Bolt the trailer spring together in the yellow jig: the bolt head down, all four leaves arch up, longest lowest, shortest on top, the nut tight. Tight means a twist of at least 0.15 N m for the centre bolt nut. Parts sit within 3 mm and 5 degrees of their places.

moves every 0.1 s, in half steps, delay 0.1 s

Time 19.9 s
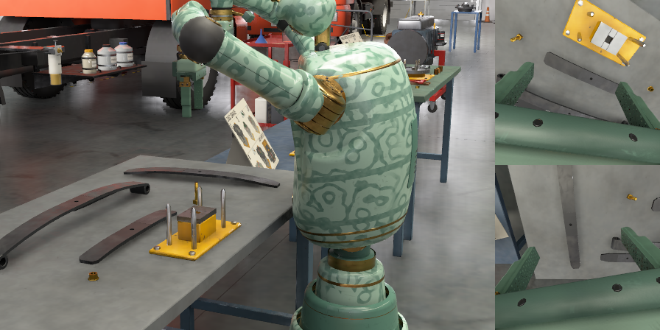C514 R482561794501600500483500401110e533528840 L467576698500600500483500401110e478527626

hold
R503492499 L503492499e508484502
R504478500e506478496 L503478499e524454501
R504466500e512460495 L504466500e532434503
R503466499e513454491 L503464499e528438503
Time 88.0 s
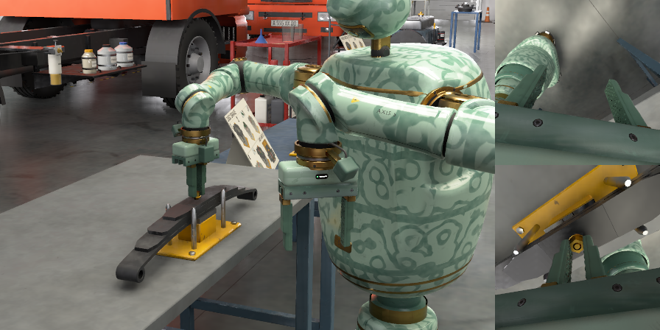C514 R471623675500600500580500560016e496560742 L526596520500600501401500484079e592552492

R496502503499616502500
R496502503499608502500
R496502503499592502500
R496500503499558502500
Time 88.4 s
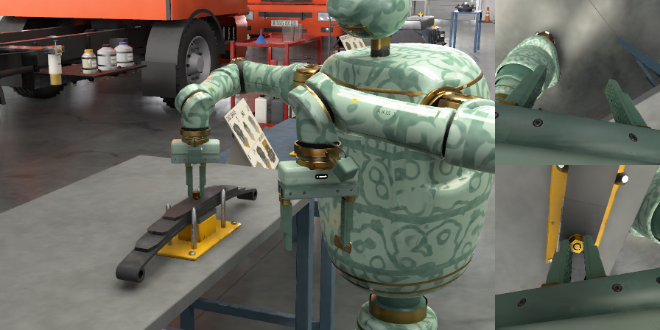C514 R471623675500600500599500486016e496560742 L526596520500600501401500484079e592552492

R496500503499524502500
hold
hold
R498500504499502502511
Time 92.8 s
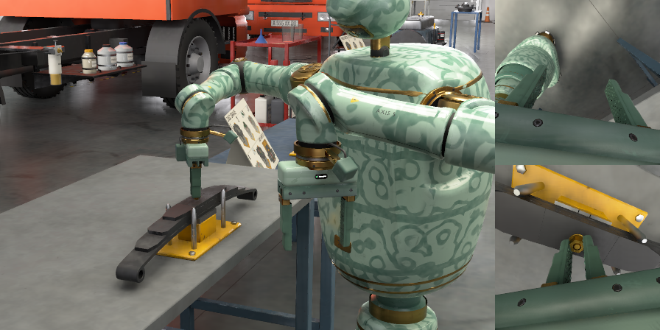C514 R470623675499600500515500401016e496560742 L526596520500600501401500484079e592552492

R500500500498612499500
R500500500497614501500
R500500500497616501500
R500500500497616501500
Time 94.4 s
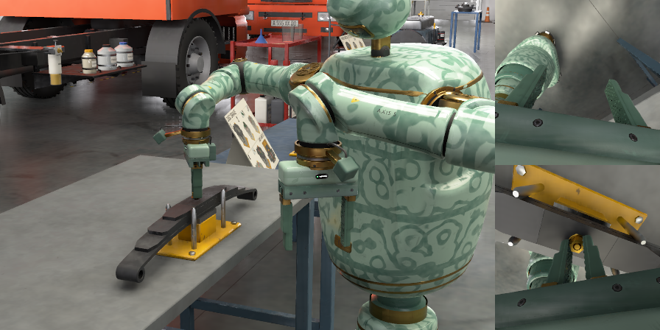C514 R471623675501600500501500600016e496561742 L527596520500600501401500484079e592552492

R493500501499616502500
R495500502499618502500
R495500502499616502500
R495500502499614502500
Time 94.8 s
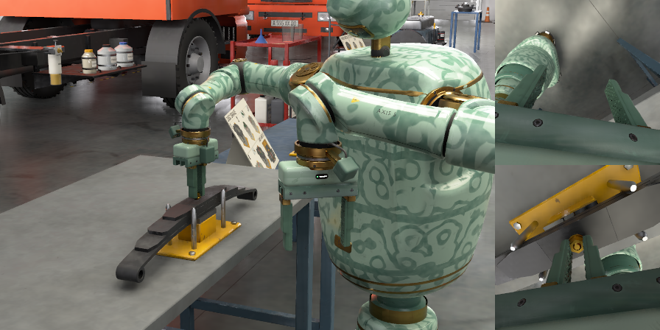C514 R471623675501600500574500567016e496561742 L526596520500600501401500484079e592552492

R494500504499616502500
R495500504499612502500
R495500504499594502500
R496500503501572503500
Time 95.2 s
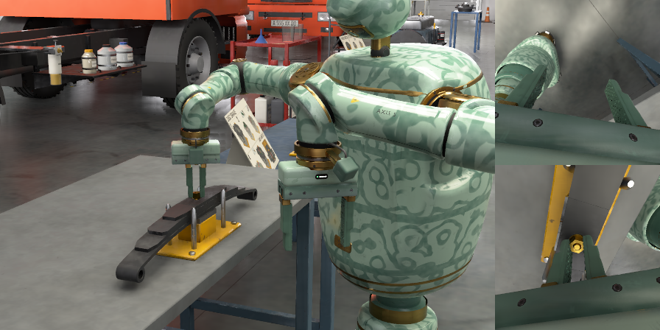C514 R471623675501600499600499493016e496561742 L526596520500600501401500484079e592552492

R496500503501540503500
R496498503501514503500
hold
hold
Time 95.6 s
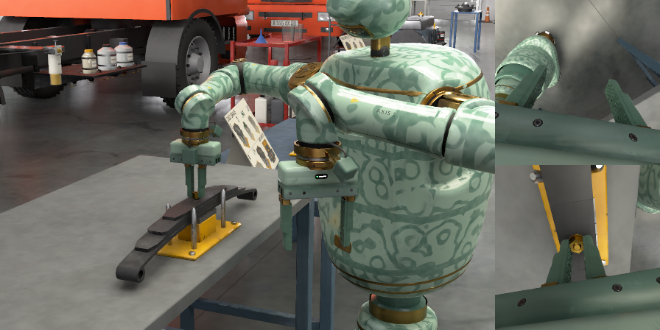C514 R471623675500600500595500468016e496561742 L526596520500600501401500484079e592552492

R498498504499500502511
hold
R499500502
hold
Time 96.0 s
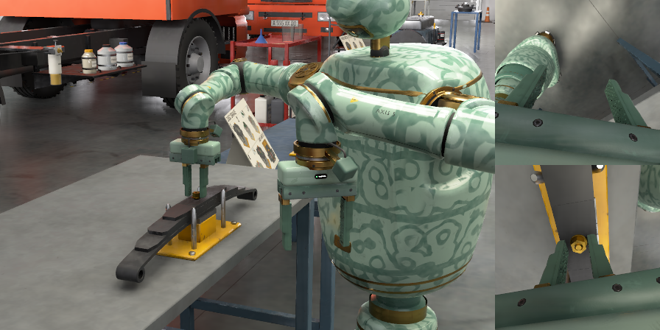C514 R470623675500600499595500468027e497560742 L526596520500600501401500484079e592552492

R500500500502492501500
R502500501502452501500
R502500501500410500500
R500498500500388500500
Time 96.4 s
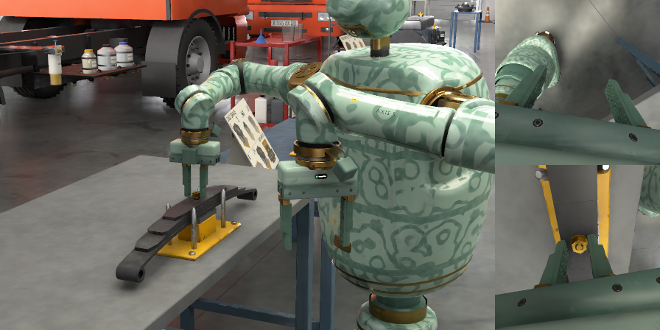C514 R470623675500600500599500490027e497561742 L526596520500600501401501484079e592552492

R500498500502384501500
R500500500502386501500
R502500501502386501500
R502498501502384501500
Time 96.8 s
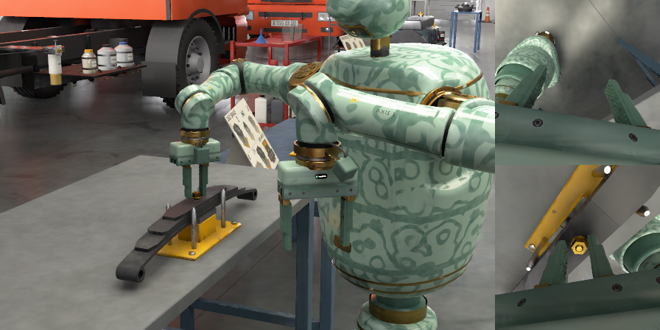C514 R470623675500600500575500566027e497561742 L526596520500600501401501484079e592552492

R502498501502382501500
R500500500502384501500
R500500500500384500500
R500500500500384500500
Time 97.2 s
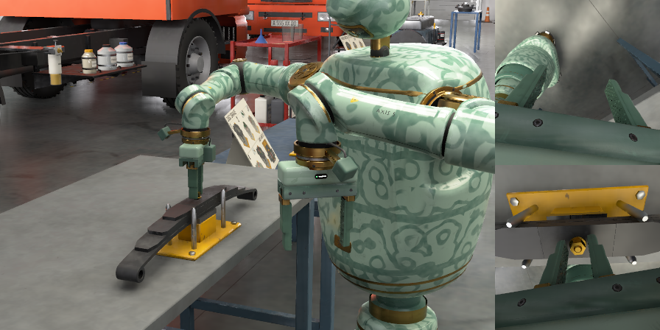C514 R470623675500600500491500600027e497561742 L526596520500600501401501484079e592552492

R500498500502384501500
R500498500502386501500
R500500500502386501500
R502500501502386501500
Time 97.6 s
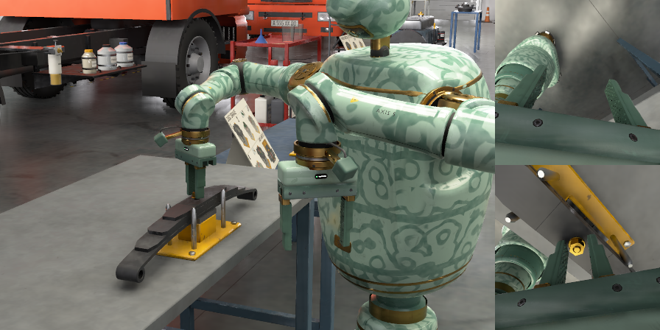C514 R470623675499600500426500568027e496561742 L526596520500600501401501484079e592552492

R502498501502384501500
R500498500500384500500
R500500500501386498500
R500500500503386499500
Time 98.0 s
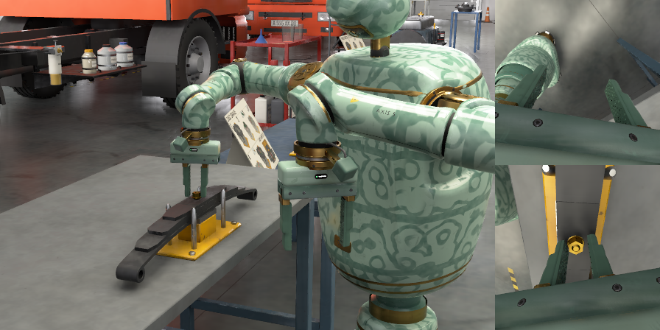C514 R470623675499600499400499491027e497561742 L526596520500600501401500484079e592552492

R500500500502384501500
R502500501502384501500
R502498501502386501500
R500498500500384500500
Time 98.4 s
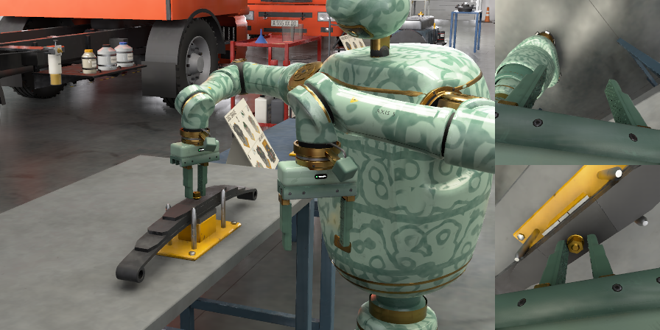C514 R470623675499600500440500420027e497561742 L526596520500600501401501484079e592552492

R500500500500388500500
R502500501502408501500
R502498501502430501500
R500498500500460500500
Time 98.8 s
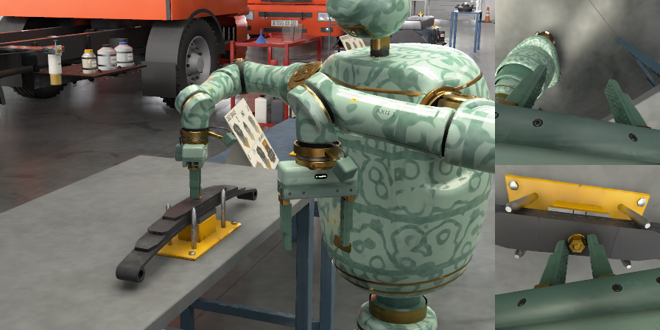C514 R470623675499600500509500400027e497560743 L526596520500600501401501484079e592552492

R500500500
hold
R502500501502500501473
hold
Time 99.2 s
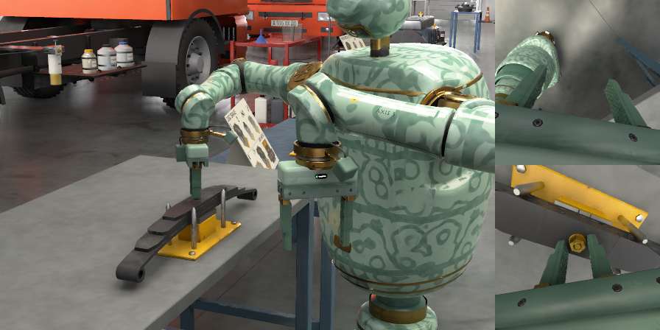C514 R470623675499600499520499402023e497561743 L526596520500600501401501484079e592552492

hold
hold
R500500500500508500500
R500500500498548499500
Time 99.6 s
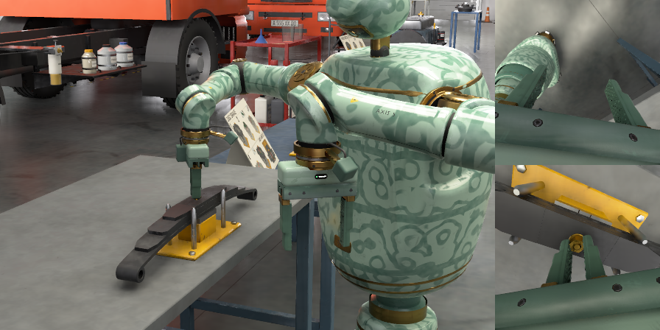C514 R470623675499600500520500402016e497561742 L526596520500600501401501484079e592552492

R499500502498590499500
R500500500498610499500
R500500500498614499500
R500500500497616501500
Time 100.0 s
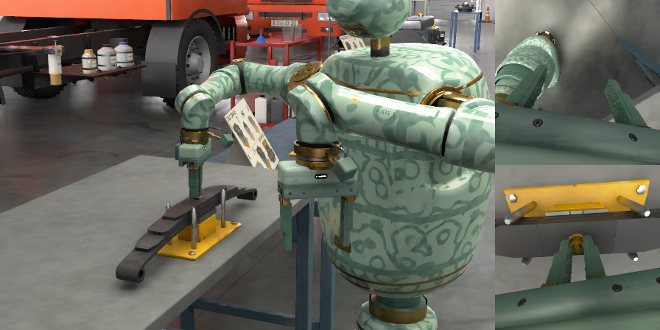C514 R470623675500600500458500409016e496561742 L526596520500600501401500484079e592552492

R500500500497616501500
R499500497497614501500
R499500497497616501500
R497500496497616501500
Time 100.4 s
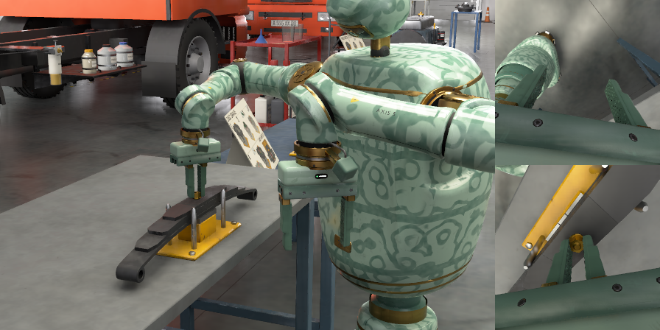C514 R471623676500600500405500469016e497561742 L526595520500600501401500484079e592552492

R496500498499616502500
R496500498499616502500
R495500497498616504500
R495500497498616504500
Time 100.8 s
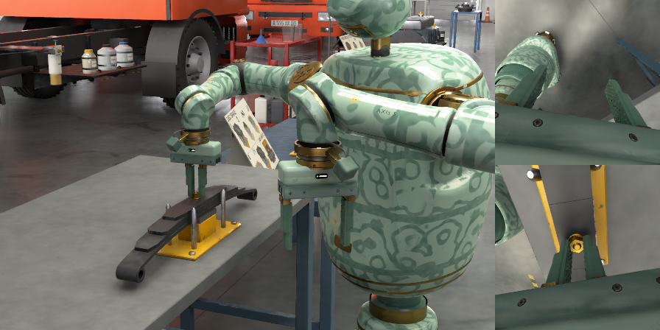C514 R471623676501600501414501550016e496561742 L526596520500600501401500484079e592552492

R494500499498616504500
R494500499498616504500
R494500499498614504500
R493500501499616502500
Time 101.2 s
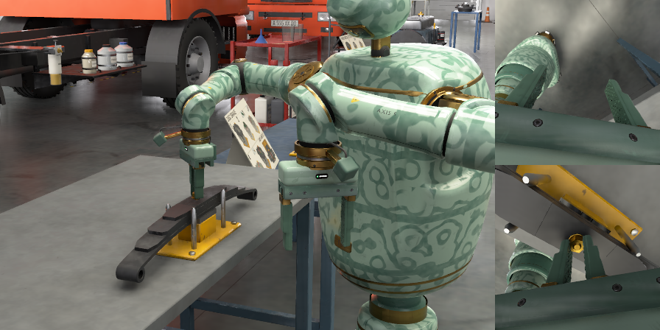C514 R471624675501600500480500598016e497561742 L527596520500600501401500484079e592552492

R493500501499614502500
R493500501499616502500
R493500501498616504500
R494500504498616504500
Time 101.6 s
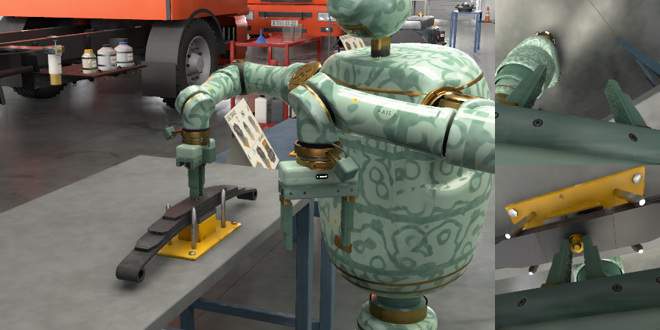C514 R471624675501600500559500581016e496561742 L526596520500600501401500484079e592552492

R494500504499616502500
R494500504499618502500
R494500504499612502500
R495498504499596502500
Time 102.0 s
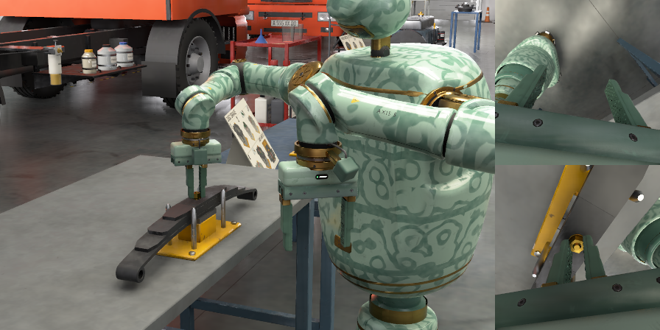C514 R471624675500600500600500502016e496561742 L526596520500600501401500484079e592552492

R495498504499572502500
R495498504501540503500
hold
hold
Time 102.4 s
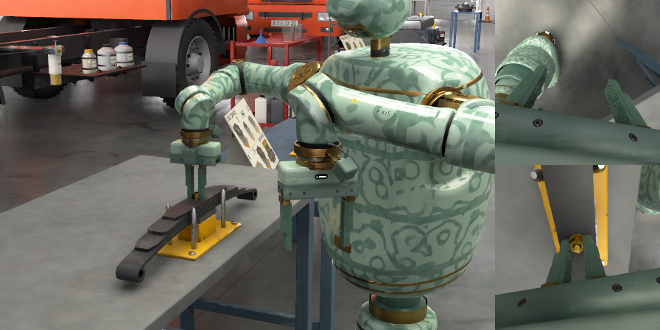C514 R471624675500600500595500468016e496561742 L526596520500600501401500484079e592552492

hold
R497498505501500503511
hold
R499500502500498500500
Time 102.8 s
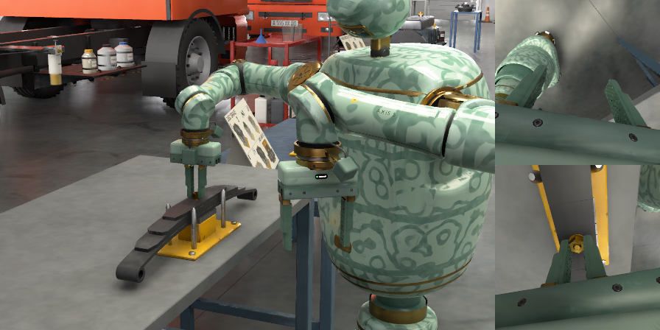C514 R470624675499600500595500468027e497561743 L526596520500600501401500484079e592552492

hold
R501500498500474500500
R502498501502430501500
R502498501502398501500
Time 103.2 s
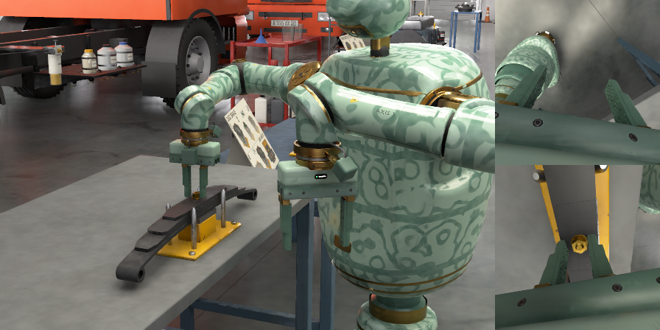C514 R470624675500600500599500490027e497561742 L526596520500600501401501484079e592552492

R500500500502386501500
R500500500502386501500
R500500500502386501500
R502498501502384501500
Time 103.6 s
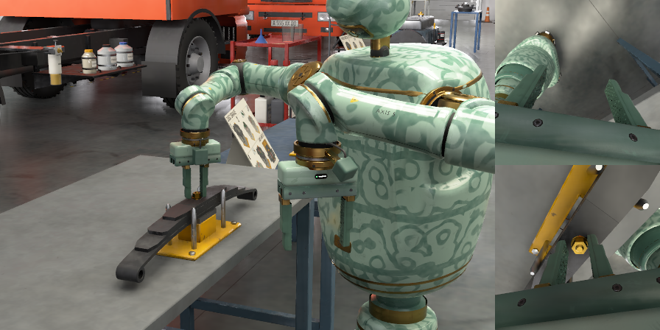C514 R470624675499600500582501558027e496561742 L526596520500600501401501484079e592552492

R502498501500384500500
R500498500500386500500
R500500500502384501500
R500500500502384501500
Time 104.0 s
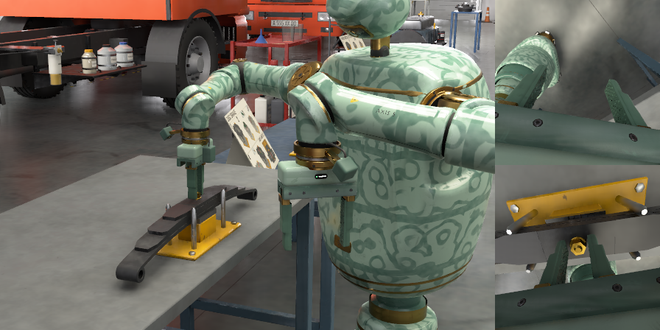C514 R470623675500600499512501599027e497561742 L526596520500600501401500484079e592552492

R500500500502384501500
R500500500502384501500
R502498501502386501500
R502498501502386501500
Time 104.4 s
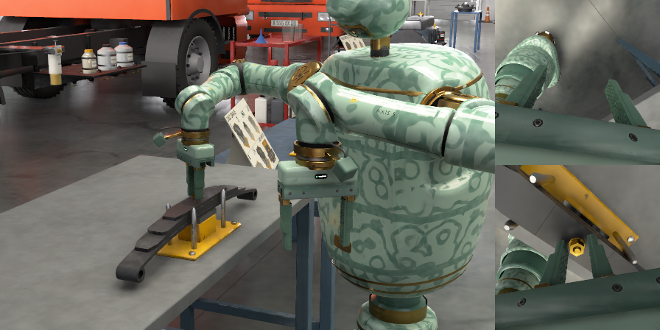C514 R470624675499600500434500575027e497561742 L526596520500600501401501484079e592552492

R500498500500384500500
R500500500501382498500
R500500500502384501500
R500500500502384501500
